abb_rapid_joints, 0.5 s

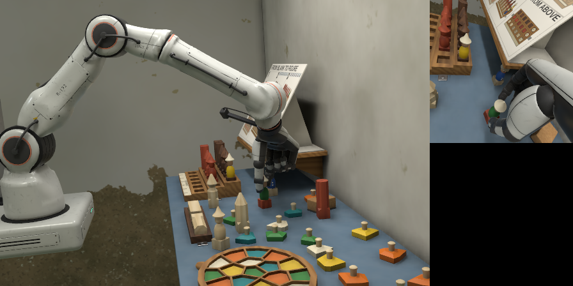R joints 10 37 85 26 70 -106, 683 48 73, -16 11 -98, 55 83 0, 24, tips 21 35 176, 21 99 178, 9 61 105, -14 57 94, -30 55 84. Torso joints 461. Base. Camera 398 -1310 433, 11 98 -17, 99 -12 -8
MoveAbsJ [9.6,37.1,84.7,25.9,70.1,-105.8], vmax, fine, tool0;
g_MoveTo 24.2;
Set_thumb [21.4,34.7,176.4];
Set_index [21.3,99.0,178.1];
Set_middle [9.0,61.4,105.3];
Set_ring [-13.6,56.8,93.9];
Set_little [-30.1,55.2,84.5];
Set_torso [460.9];
Set_base [0.0,0.0,0.0];

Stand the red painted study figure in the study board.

MoveAbsJ [9.6,38.4,85.6,27.6,68.0,-107.1], vmax, fine, tool0;
Set_thumb [21.6,35.2,176.4];
Set_index [21.4,98.3,178.0];
Set_middle [8.9,61.2,104.8];
Set_ring [-13.7,56.9,94.1];
Set_little [-30.5,56.0,83.8];
Set_base [0.1,-0.2,0.0];
